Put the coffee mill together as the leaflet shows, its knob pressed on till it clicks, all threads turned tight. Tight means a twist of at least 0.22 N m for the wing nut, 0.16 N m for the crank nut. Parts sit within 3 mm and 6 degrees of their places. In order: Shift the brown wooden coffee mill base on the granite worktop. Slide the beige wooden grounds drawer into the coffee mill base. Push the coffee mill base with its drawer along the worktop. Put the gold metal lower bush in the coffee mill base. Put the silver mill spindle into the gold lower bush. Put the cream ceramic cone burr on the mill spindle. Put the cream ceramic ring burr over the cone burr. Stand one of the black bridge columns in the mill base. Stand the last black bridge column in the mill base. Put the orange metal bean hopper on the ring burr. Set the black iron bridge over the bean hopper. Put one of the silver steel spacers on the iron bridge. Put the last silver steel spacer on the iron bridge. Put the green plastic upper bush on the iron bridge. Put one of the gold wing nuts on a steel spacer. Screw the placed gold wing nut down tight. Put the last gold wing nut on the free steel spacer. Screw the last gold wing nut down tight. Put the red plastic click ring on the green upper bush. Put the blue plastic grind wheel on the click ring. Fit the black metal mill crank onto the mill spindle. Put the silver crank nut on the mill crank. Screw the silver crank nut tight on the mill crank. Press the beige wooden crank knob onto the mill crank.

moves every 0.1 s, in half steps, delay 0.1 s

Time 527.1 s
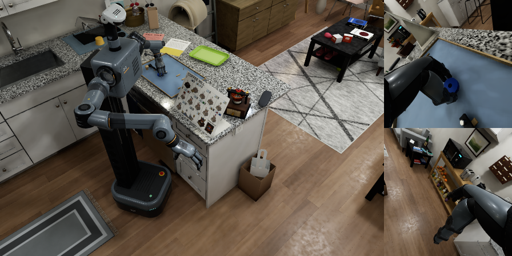C546 R487774465501600500597499474096t516487622i529606623m506607624r482607621e375725490 L421869771500600500456500590040t517485623i526429625m506427624r487460567e386774727

Lt500486499i500505499m500505499r500500497
Li500506499
Lt501487498i499508499m500505499r500500497
L500504500i499509499m500506499r500500497
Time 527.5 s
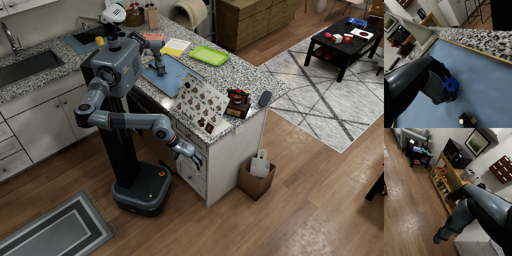C546 R487774465501600500597499474096t516487622i529606623m506607624r482607621e375725490 L421869771500600501456499590037t517482624i526428625m506429624r487460564e385774727

hold
Lr500500497
L500496500
L500480500
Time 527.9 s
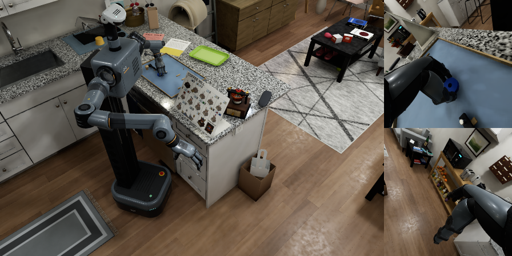C546 R487774465501600500597499474096t516487622i529606623m506607624r482607621e375725490 L421869771500600500456500590036t517482624i526429625m506430625r487460560e386774727

L513464497t501489498i499507498m500504498r500499498
L533456488500498500500t501491499i500506499m500503499
L559454478r500499498
L581456470500498500500r500499499
